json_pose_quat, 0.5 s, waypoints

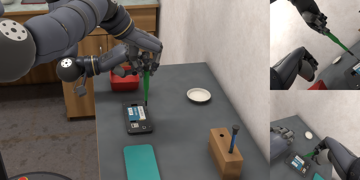R 480 -83 1019, 3 -6 -100, 94 35 1, 1, tips 16 37 124, 16 62 125, 7 45 63, -10 43 56, -22 42 51. L 473 34 961, 83 26 -49, -51 2 -86, 0, tips 21 -44 81, 17 -48 124, 6 -44 74, -10 -40 66, -23 -38 60. Base. Camera 509 -868 1489, -6 83 -56, 100 7 -1
{"right": {"position": [0.480, -0.083, 1.019], "rotation": [0.031, 0.571, 0.820, -0.015], "gripper": 0.001, "thumb": [0.016, 0.037, 0.124], "index": [0.016, 0.062, 0.125], "middle": [0.007, 0.045, 0.063], "ring": [-0.010, 0.043, 0.056], "little": [-0.022, 0.042, 0.051]}, "left": {"position": [0.473, 0.034, 0.961], "rotation": [0.430, -0.649, 0.570, -0.264], "gripper": 0.000, "thumb": [0.021, -0.044, 0.081], "index": [0.017, -0.048, 0.124], "middle": [0.006, -0.044, 0.074], "ring": [-0.010, -0.040, 0.066], "little": [-0.023, -0.038, 0.060]}, "base": [0.000, 0.000, 0.000]}

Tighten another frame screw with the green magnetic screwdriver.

{"right": {"position": [0.478, -0.082, 1.016], "rotation": [0.023, 0.782, 0.622, -0.028], "gripper": 0.000, "thumb": [0.018, 0.055, 0.117], "index": [0.018, 0.044, 0.119], "ring": [-0.010, 0.042, 0.056], "little": [-0.021, 0.041, 0.051]}, "left": {"position": [0.474, 0.034, 0.961], "index": [0.017, -0.048, 0.125], "middle": [0.006, -0.044, 0.075]}}
